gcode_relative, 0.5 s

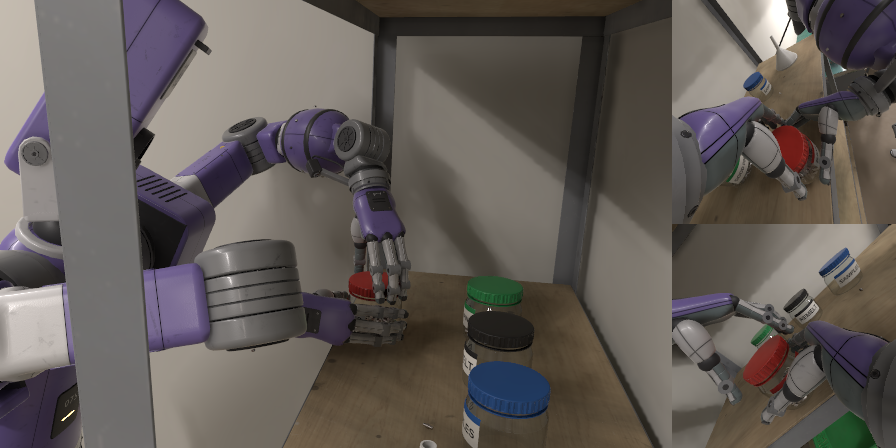R 414 221 44, 52 83 -21, 85 -53 0, 96, tips 15 -12 123, 21 106 124, 4 106 125, -13 107 122. L 414 224 84, 0 0 -100, -47 88 0, 96, tips 15 12 123, 21 -106 124, 4 -106 125, -13 -107 122. Camera 531 -575 386, -20 94 -26, 98 22 2

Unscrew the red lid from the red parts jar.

T1 G91 G1 X1.8 Y3.1 Z-0.7
T1 M100 (thumb) 0.1 5.9 1.0
T1 M100 (index) 0.0 -5.9 1.0
T1 M100 (middle) 0.0 -6.0 0.0
T1 M100 (ring) 0.0 -5.9 0.0
T2 G91 G1 X-0.2 Y0.0 Z-0.4
T2 M100 (thumb) 0.0 -6.0 1.0
T2 M100 (index) 0.0 6.0 1.0
T2 M100 (middle) 0.0 6.0 0.0
T2 M100 (ring) 0.0 6.0 0.0
